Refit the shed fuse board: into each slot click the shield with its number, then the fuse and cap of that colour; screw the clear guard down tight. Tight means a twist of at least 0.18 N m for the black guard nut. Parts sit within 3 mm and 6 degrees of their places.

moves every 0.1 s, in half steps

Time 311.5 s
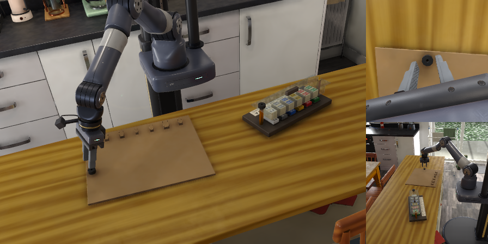C536 R411693473479597486445500584035e447595551

R501500503
hold
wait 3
R503498502
hold
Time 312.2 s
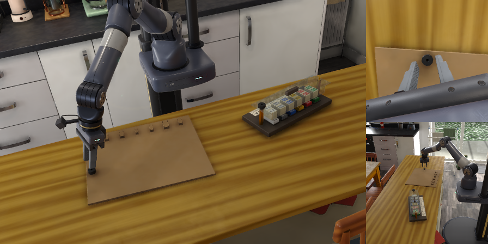C536 R411693474479597486445500584035e447595551

hold
hold
R502510501
R502522501
R502528501500498500500
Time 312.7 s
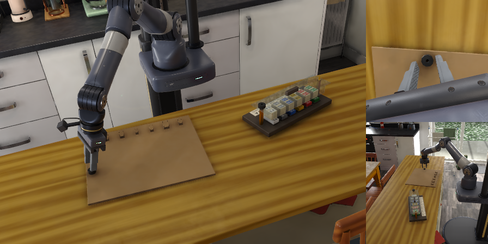C536 R411697473479597486445500583035e447596551

R502524501
R502518501
R501514503
R499508502
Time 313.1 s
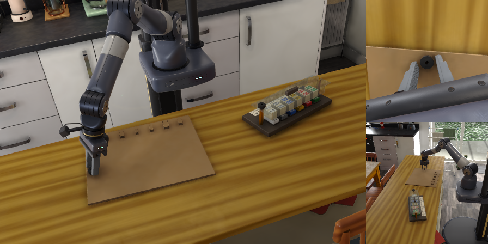C536 R411701473479597486444500583035e446599549

hold
hold
R501498503500500500465
hold
hold
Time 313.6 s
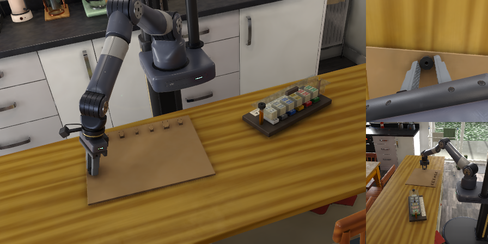C536 R411701473479597486444500583026e446599549

hold
hold
hold
R503480502
R509464504
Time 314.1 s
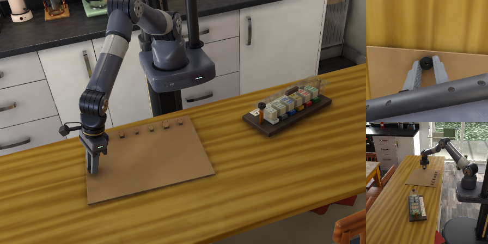C536 R412698473479597486444500583025e446598550

R535458516500494500500
R562462526500488500500
R582466535500484500500
R598472540500480500500
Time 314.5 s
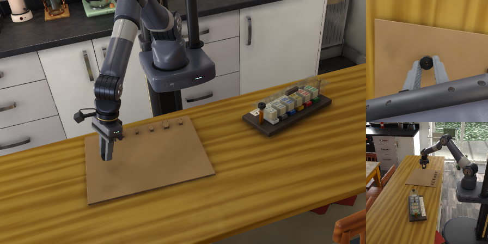C536 R426691479480597483436500577025e453588555

R603476544500476500500
R601480543501474498500
R601484543501472498500
R603486544500470500500
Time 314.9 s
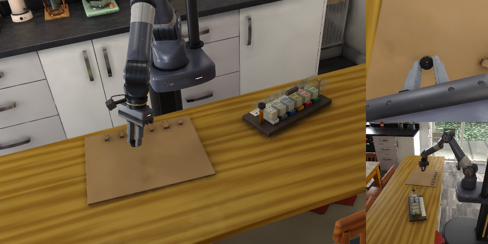C536 R449687489484596480422500562025e464577563

R602486541500468500500
R604486542501468498500
R603486544501466498500
R603486544501464498500
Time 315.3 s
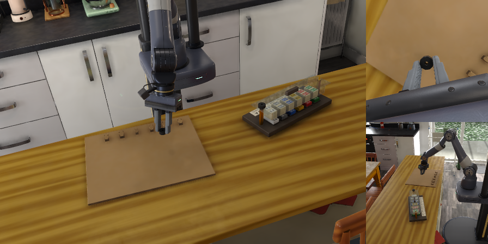C536 R472684498489597476409500540025e473570572

R602486541501464498500
R604486542500464500500
R601486543500462500500
R600486541501462498500
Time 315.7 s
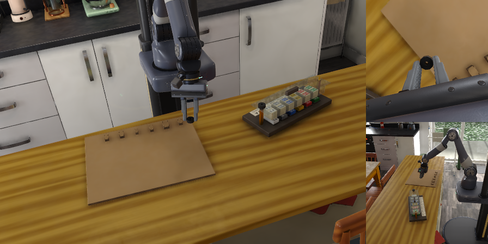C536 R494681507496597474401499513025e481566579

R601486543501462498500
R601486543500462500500
R600488541501464498500
R600486541501462498500
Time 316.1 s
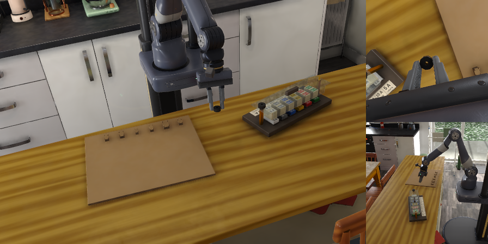C536 R517679517504597475401500484025e488564585

R600486541501462498500
R600486544501462498500
R602486545500462500500
R600486544498464499500
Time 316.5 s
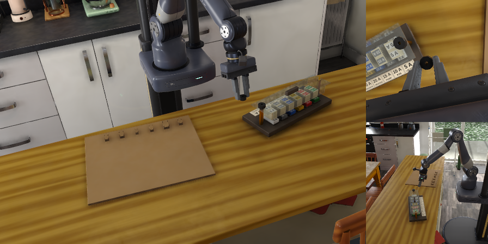C536 R540676526510597476410499457025e495563590

R603486544501466498500
R602486545501466498500
R600486544501466498500
R600486544501468498500
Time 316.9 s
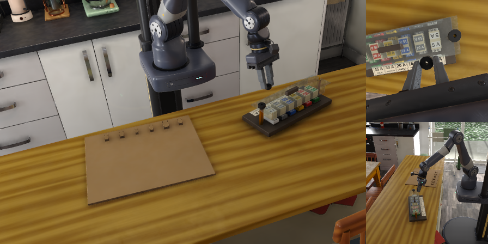C536 R562673536517597481424500435025e503565593

R601486543500470500500
R602486545500472500500
R599488546501472498500
R600490544499474497500
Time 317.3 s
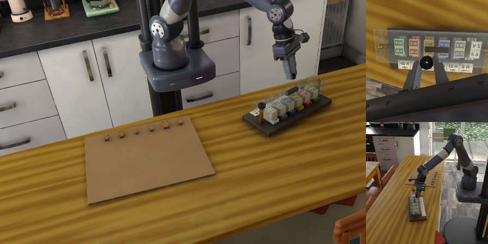C536 R585670546520597485440500420025e513569595

R600492544499478497500
R598496543501480498500
R586502540500488500500
R572508533500494500500
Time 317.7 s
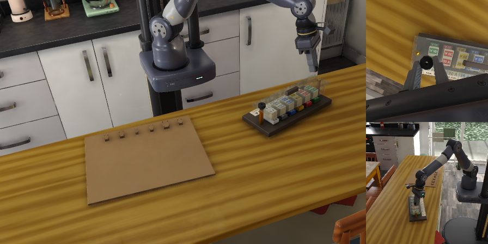C536 R606671555522597487450500413025e524576596

R548518522
R526524512
R508518505
R499508502
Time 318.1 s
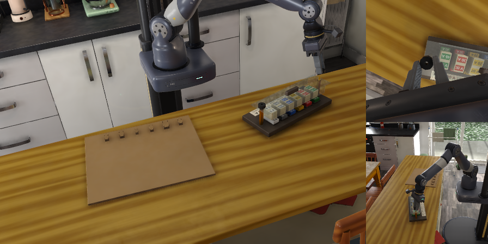C536 R612675557522597487451500413025e530580596

hold
hold
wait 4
R496500499
hold
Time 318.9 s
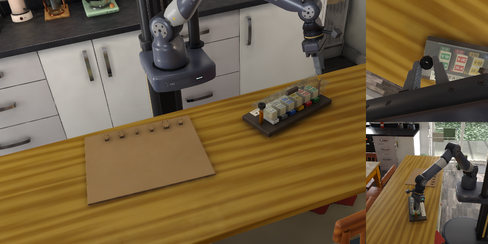C536 R611675557522597488451500413025e530580596

R496498499
hold
hold
R497504501
R497510501
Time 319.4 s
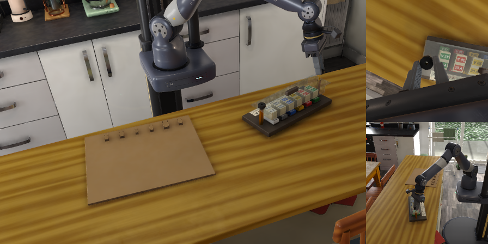C536 R611676557522597488451500413025e530580596

R497512501
R497510501
R497510501
R497510501
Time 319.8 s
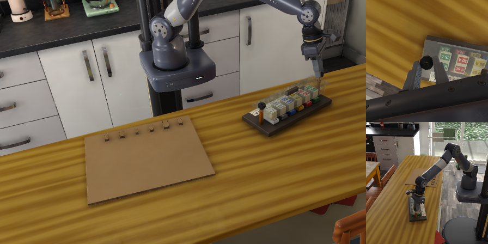C536 R611678557522597487451500413025e531581596

R497508501
R497506501
R499504502
hold
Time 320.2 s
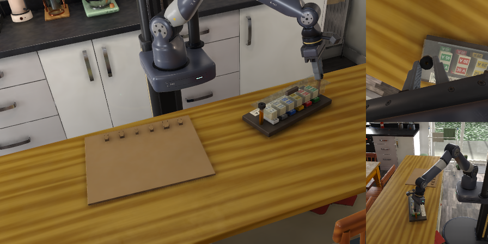C536 R611680557522597488451500413025e531582595

hold
R497500501498500499510
R497500501498500499507
hold
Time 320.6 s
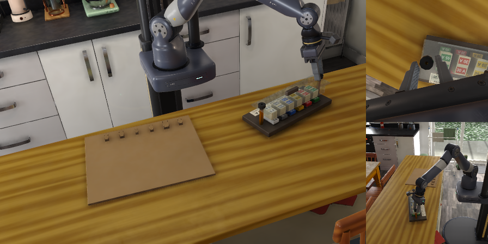C536 R611680557523597487451500413032e531582595

hold
R497496501504500505500
R497496501508500513500
R497498501511500517500
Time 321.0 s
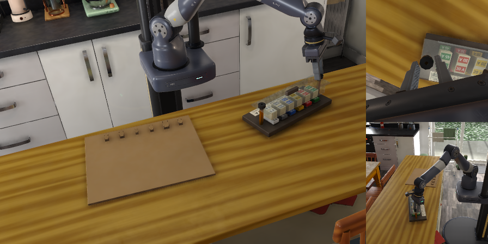C536 R611680557516598491451500413032e533584595

R497498501510500518500
R497498501510500521500
R496498502511500519500
R497500501509488515500
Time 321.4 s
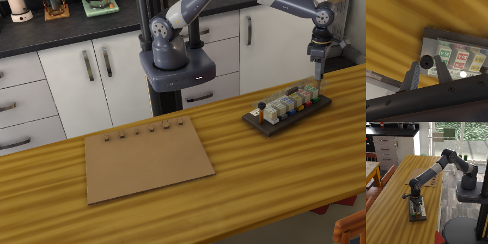C536 R611680557502600499452500412032e538591592

R497500501503470507500
R497498501501446503500
R497496501500422500500
R499498502500408500500
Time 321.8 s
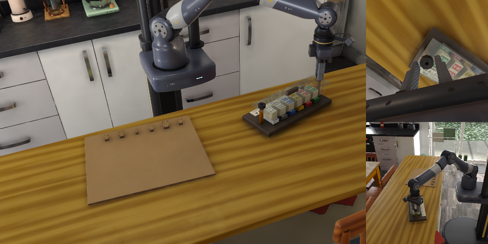C536 R610680557500600500497500400032e539593591

R499498502500404500500
R497498501500406500500
R497498501500404500500
R497498501500404500500
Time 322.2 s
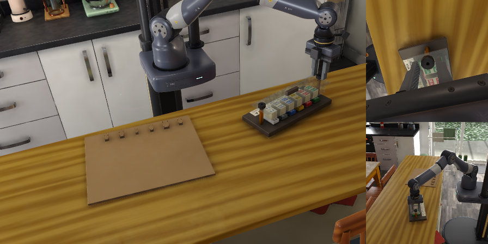C536 R611680557500600500565500424032e539593591

R497500501500406500500
R497498501500406500500
R497498501500404500500
R499498502500404500500
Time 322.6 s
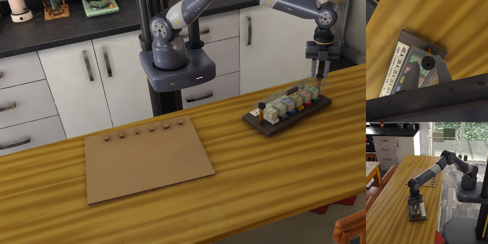C536 R610680557500600501599500486032e539593591

R499498502500404500500
R497498501500404500500
R497498501500404500500
R497498501498416499500
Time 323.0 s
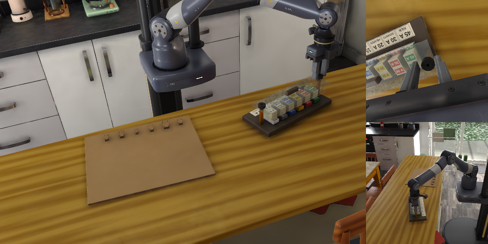C536 R611680557500600500584500555032e539593591

R497498501498434499500
R496498502500458500500
R499498502500482500500
hold
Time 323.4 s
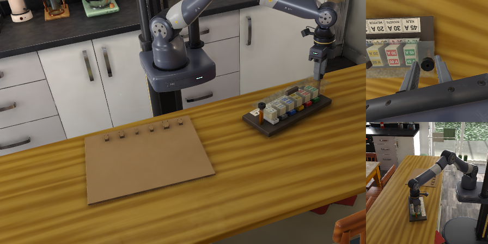C536 R611680557500600500566500575032e539593591

R497498501
R497498501500502500468
R497498501
hold
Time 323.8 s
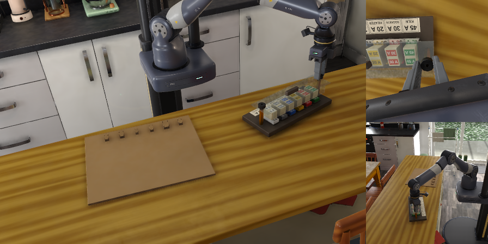C536 R611680557500600500567500574024e539593591

hold
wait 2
R497498501500522500500
R497498501500550500500
R497498501500576500500
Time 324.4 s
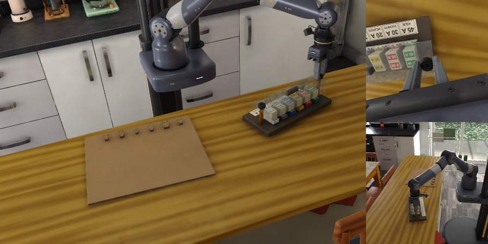C536 R611680557500600500579500561024e539593591

R496498499500598500500
R496498499500608500500
R496498499500608500500
R494498498501608498500
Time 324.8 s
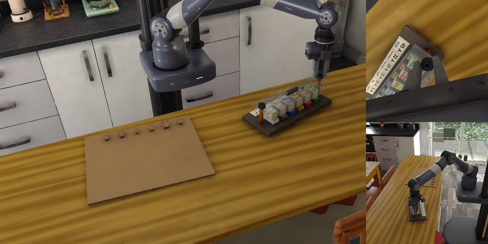C536 R611680557500600500599501489024e539593591

R494498498499608497500
R493498500498608499500
R493498500500610500500
R490498501500608500500
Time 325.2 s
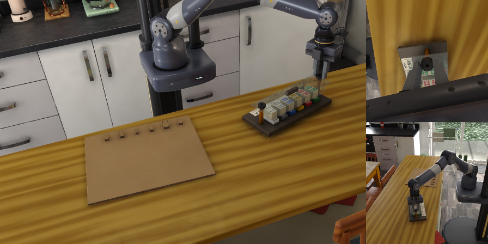C536 R611680557501600500560500420024e539593591

R490498501500610500500
R490498501500608500500
R490498501501610503500
R490498501501610503500
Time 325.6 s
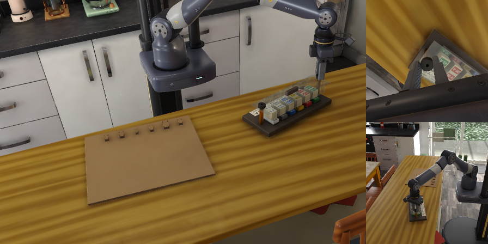C536 R611680557501600500481500402024e539593591

R492498502502608501500
R493498503500608500500
R493498503500610500500
R493498503502610501500
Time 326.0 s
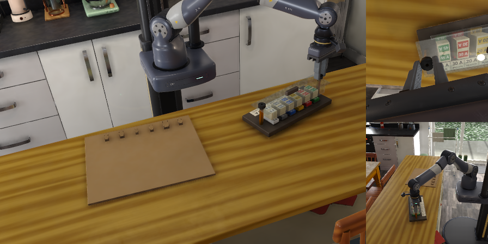C536 R611680556501600499416500446023e539593591

R493498503502610501500
R493498503500610500500
R493498503501610498500
R493498503501608498500
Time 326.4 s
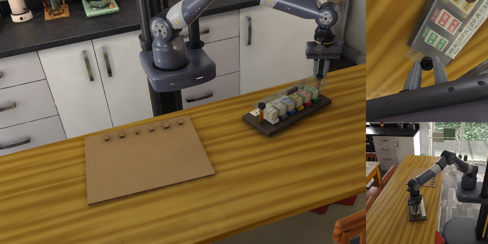C536 R611680556500600499403500526023e539593591

R493498503501608498500
R495498504501610498500
R495498504500608500500
R495498504500610500500
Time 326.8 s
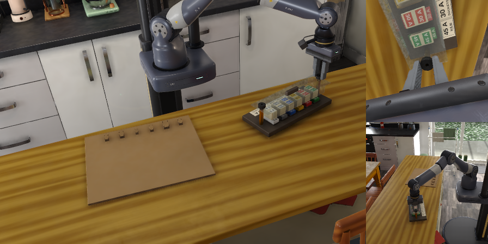C536 R611680557500600500453500588023e539593591

R496498502501604498500
R496498502500586500500
R496498502500562500500
R496498502500534500500
